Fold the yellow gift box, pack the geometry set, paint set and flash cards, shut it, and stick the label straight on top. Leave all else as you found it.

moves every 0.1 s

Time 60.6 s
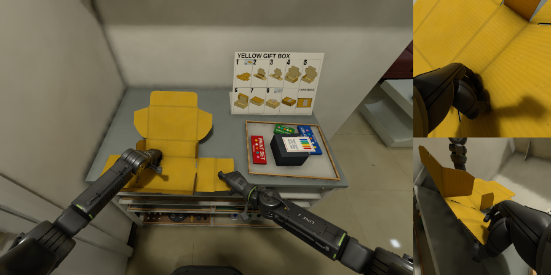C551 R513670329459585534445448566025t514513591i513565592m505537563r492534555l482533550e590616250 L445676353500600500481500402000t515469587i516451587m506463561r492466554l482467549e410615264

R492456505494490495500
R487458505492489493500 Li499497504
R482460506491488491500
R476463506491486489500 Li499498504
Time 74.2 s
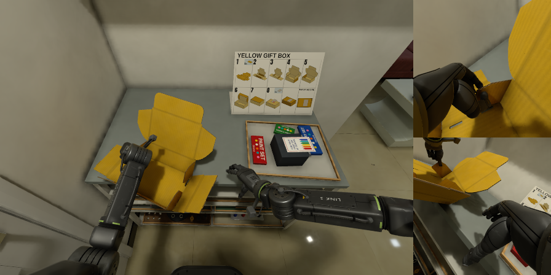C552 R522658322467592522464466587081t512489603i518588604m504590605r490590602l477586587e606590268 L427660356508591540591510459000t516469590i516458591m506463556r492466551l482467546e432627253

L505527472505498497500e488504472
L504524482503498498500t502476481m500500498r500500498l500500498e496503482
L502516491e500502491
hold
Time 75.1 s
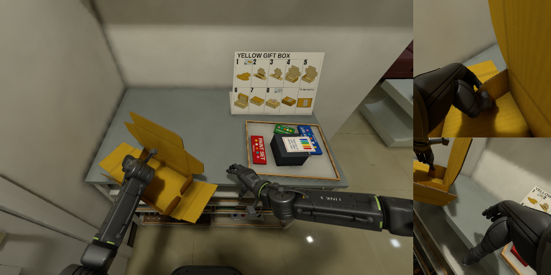C552 R522658322467592522464466587081t512489603i518588604m504590605r490590602l477586587e606590268 L429666349510588546592510462000t518469590i516458591m506462553r492465548l482465543e429628246

R500458490e513476500 Lt500480486i504519484
R489453480500500501500e511479501 Lt500481488i504518486r500499500
R473461473500499502500e501492506 Lt500482488
R458474466500499503500e489510510 Lt500483489i504517487
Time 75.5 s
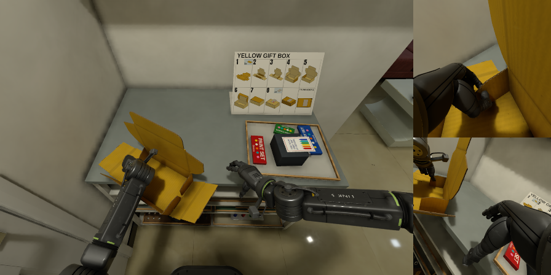C551 R521646318466592522464466587081t512489603i518588604m504590605r490590602l477586587e610584269 L429666349510588546592510462000t518469590i516458591m506462553r491464547l482465542e429628246

R449481462500498504500e479522513 Lt499483489
R446484460499499505500e473529513 Lt499483490i504516488
R445485459499498505500e467533513
R444486459499499506500e461535512 Lt499484490
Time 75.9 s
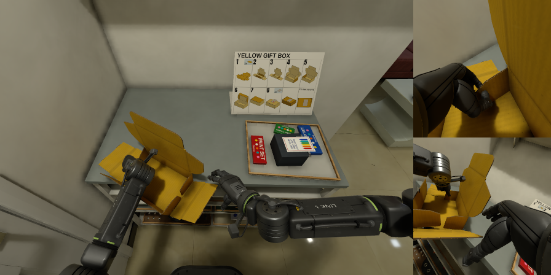C551 R502639304461590521465465587081t512489603i518588604m504590605r490590602l477586587e602592273 L429666349510588546592510462000t518469590i516458591m506462553r491464547l482465542e429628246

R444488461500498506500e456536511
R442497471500498506500e451536509 Lt499484491
R440509483500498507500e449535507
R440521495499498507500e448531505
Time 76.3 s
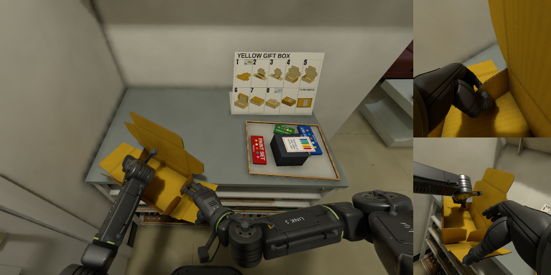C551 R483637294455587520466462586081t512489603i518588604m504590605r490590602l477586587e586604277 L429666349510588546592510462000t519469590i516458591m506462553r491464547l482465542e430628246

R441528503499498507500e449527503
R444535510e450522502 L499505499
R448540517e450518501 L499502499
R453542526e452512502 L499500500
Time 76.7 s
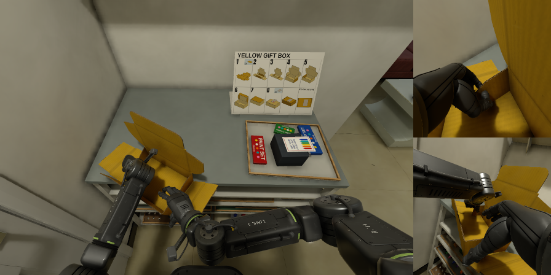C552 R464648297449584518467461586081t512489603i518588604m504590605r490590602l477586587e569613278 L429666349510589545592509462000t518469590i516458591m506462553r491464547l482465542e430628246

R460538532e456507504 L500498500500500500500
R478525533e474500506 L500498500500498500500
R499511530e494495508 L501499500500496500500e499499505
R517502524e513491508 L501499499500495500500e497498506
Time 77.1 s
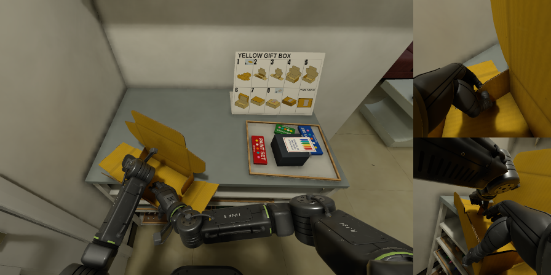C552 R455658305449584518466461586081t513489603i518588604m504590605r490590602l477586587e559614279 L430666349510589545592509463000t518469590i516458591m506462553r491464547l482465542e431627246

R526500520501499500500t500501500e522490507 L501500499500494500500e497498507
R529500519e525489506 L501500499500494500500
R528500519500498500500 L501500499500493500500
R527500520 L501500499500493500500
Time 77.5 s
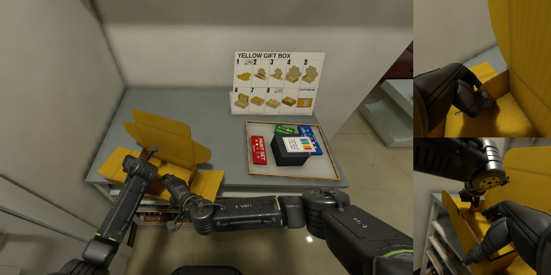C552 R463658313449584518465461585081t513490603i518588604m504590605r490590602l477586587e566610281 L429666349506589546595509470000t518469590i516458591m506462553r491464547l482465542e430627248

R527500521500499500500t499500500 L501500499500493501500
R526500522500499500500 L501500500500494501500
R525500522 L501501499500494500500
R523499523500498500500e516487506 L500501500500494500500
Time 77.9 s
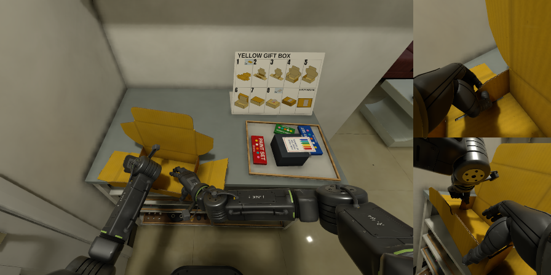C552 R472658320449584517464461585081t513489603i518588604m504590605r490590602l476586587e573607282 L429665349502589546597509477000t518469590i516458591m506462553r491464547l482465542e433627249

R521499522e514487507 L500501499500494500500
R515495509500499499500 L500500499500495500500
R507490495500499497500 L501501499
R503482485501498492500 L500502500
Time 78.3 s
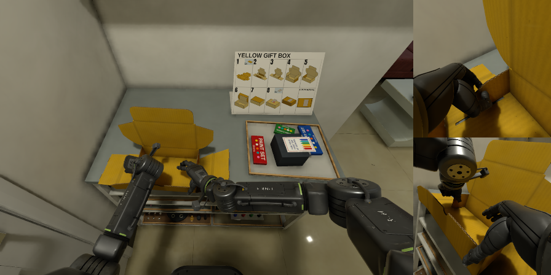C552 R477657325449584516463461584081t513490603i518588604m504590605r490590602l476587586e577603284 L429665349500589546598509483000t518469590i516458591m506462553r491464547l482465542e435627250

R504475483501497486500 L500504500
R513474485500498483500 L500506500
R524476488500500484500e514468517 L500507500
R540481491500503488500e527472505
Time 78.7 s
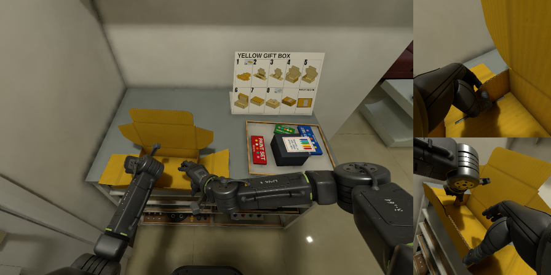C552 R481649320463592516456467583081t513490603i518589604m504590605r490590602l476587586e580595290 L429666349500588547598509484000t518469590i516458591m506462553r491464547l482465542e435627251

R552484493500505492500e539475493 L500506500
R560487495500506494500e546477483
R562489496501506495500e549478476
R563494498501506498500e549480468
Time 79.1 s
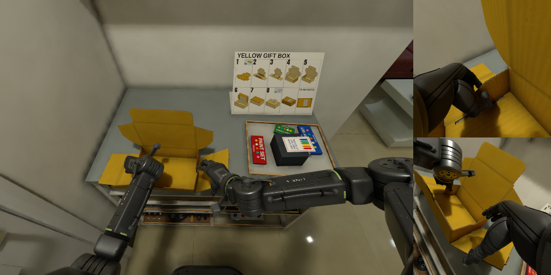C551 R500644318472594519458470586081t513490603i518589604m504590605r490590602l476587586e594587286 L429666349500588547598509484000t518469590i516458591m506462553r491464547l482465542e435627251

R563501499501505501500e547482462
R563509501501505504500e545485456
R560516503501504506500e538489455
R545526504501502505500e523499466
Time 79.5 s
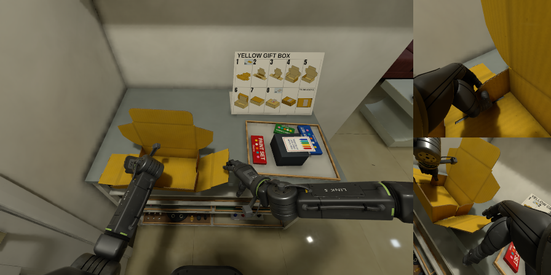C551 R520645318470593522464468588081t513490603i518589604m504590605r490590602l476587586e609581273 L429666349500588547598509484000t518469590i516458591m506462553r491464547l482465542e435627251

R526533504
R503536505
R488533505
R486522504
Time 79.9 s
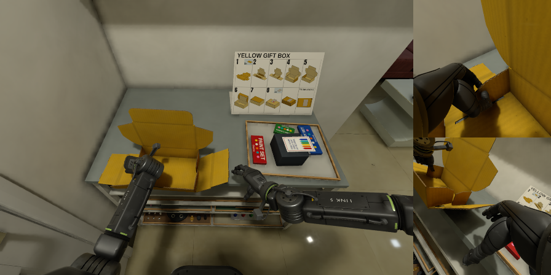C551 R526655320467592522465466588081t513490603i518589604m504590605r490590602l476587586e609586269 L429666349500588547598509484000t518469590i516458591m506462553r491464547l482465542e435627251

R491511502
hold
hold
R499500500
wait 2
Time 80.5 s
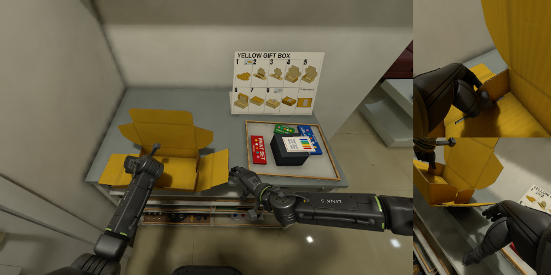C551 R523659321468592523465466588081t513490603i518589604m504590605r490590602l476587586e607589270 L429666349500588547598509484000t518469590i516458591m506462553r491464547l482465542e435627251

hold
R499500500
hold
hold
hold
R499500500
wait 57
R488490500500501500500 L499500502
R477480501500502500500 L499496504t499485492i504516487
R468472501500503500500e487497521 L499495504
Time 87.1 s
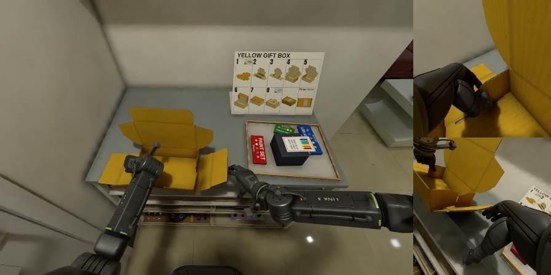C552 R519656321468592523467466588081t513490603i518588604m504590605r490590602l476587586e606589271 L429665350500589546598509484000t518469590i516458591m506462553r491464547l482465542e435627251

R465471501500503500500
R463474500500504499500
R460477500501505499500
R458482500501506498500
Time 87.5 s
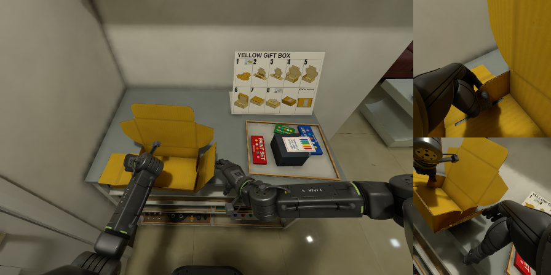C552 R507647321470592525471466590081t513490603i517588604m504590605r490590602l476587586e599589278 L429665350500589546598509484000t518469590i516458591m506462553r491464547l482465542e435627251

R456485500501507498500e460515525
R455489500501509498500e455517524
R455493500501510498500e451518521
R458500500503509498500e450520515 L500503498
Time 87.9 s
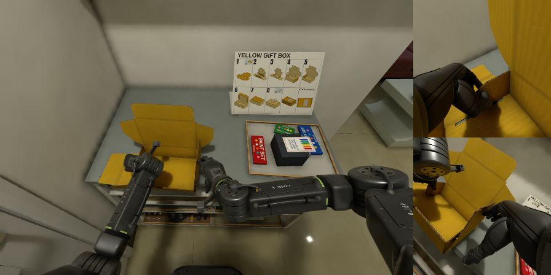C552 R495644322474592528478466592081t513490603i517588604m504590605r490590602l476587586e585595286 L429665350500589546598509484000t518469590i516458591m506462553r491464547l482465542e435627251

R461506500504508497500e452522508 L500506497
R468512500508505498500i501502499e462525497 L500509496
R475515501512501499500e472528487 L500509497
R482518502516498501500e483528479 L500508498
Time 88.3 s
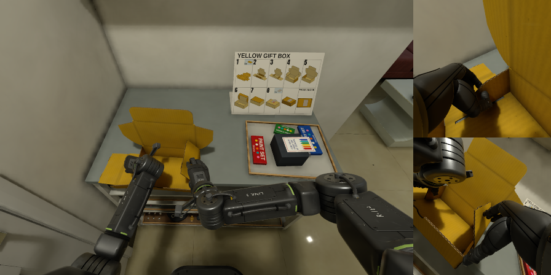C552 R483647323478591536484460590081t513490603i516588605m504590605r490590602l476587586e572603287 L429666349500588547598509484000t518469590i516458591m506462553r491464547l482465542e435627251

R486519502518495501500i503503499e490526477
R491515501e494518483
R495509500507497500500
Ri503503499
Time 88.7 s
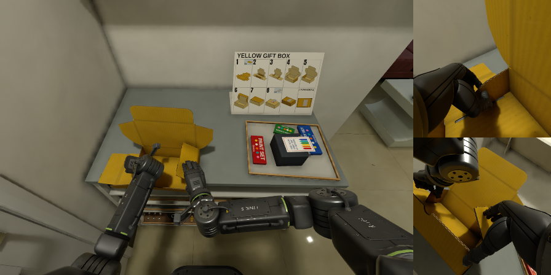C551 R480652324476583550482446582081t513490603i517589604m504590605r490590602l476587586e568610281 L429666350500588547598509484000t518470590i516458591m506462553r491464547l482465542e435627251

R498501500501499500500i504502499
hold
hold
hold
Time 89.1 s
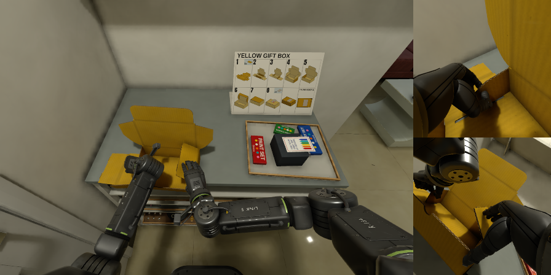C551 R480652324476583550482445582081t512489603i518589604m504590605r490590602l476587586e568610281 L429666350500588547598509484000t518470590i516458591m506462553r491464547l482465542e435627251

hold
hold
Ri503501499
hold
hold
Ri502501499
hold
hold
hold
hold
Ri501501499
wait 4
